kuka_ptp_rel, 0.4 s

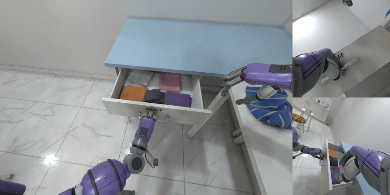R joints 111 85 -84 126 108 -45 -28, 420 -210 972, 9 15 -98, 49 85 18, 30, tips 15 24 124, 21 69 125, 4 70 125, -12 70 121. L joints 22 18 -48 91 -106 -43 119, 446 18 715, 81 -14 -58, -57 9 -82, 0, tips 15 -42 123, 21 -52 125, 4 -49 124, -12 -46 121. Torso joints 397. Base. Head 9 54. Camera 169 11 1266, 58 9 -81, 15 -99 0

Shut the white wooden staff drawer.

R: PTP_REL {A1 0.01, A2 -0.01, A3 0.01, A4 0.02, A5 -0.03, A6 -0.01, A7 0.05}
R: GRIP(30.1)
L: PTP_REL {A1 4.25, A2 -1.35, A3 0.91, A4 -3.66, A5 1.48, A6 2.12, A7 0.72}
L: SET_thumb({thumb_x 3.3, thumb_y -20.9, thumb_z -10.1})
L: SET_index({index_x -1.3, index_y 12.1, index_z -5.5})
L: SET_middle({middle_x 0.4, middle_y 6.4, middle_z -3.1})
L: SET_ring({ring_x 0.3, ring_y 2.1, ring_z -0.9})
